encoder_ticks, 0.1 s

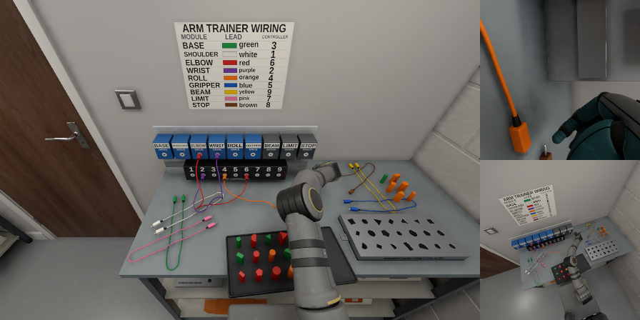R joints -10 64 -52 73 -84 -27 70, 662 -236 38, 18 -56 -81, 95 31 0, 13, tips 13 21 104, 13 58 105, 6 36 62. Torso joints 535. Base. Camera 26 158 668, 77 -1 -63, -1 -100 0
1935,2775,1459,2877,1097,1742,2846,13,13,21,104,13,58,105,6,36,62,535,0,0,2048

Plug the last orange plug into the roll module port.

1926,2773,1459,2887,1097,1752,2852,13,13,22,104,12,58,105,6,36,62,535,0,0,2048
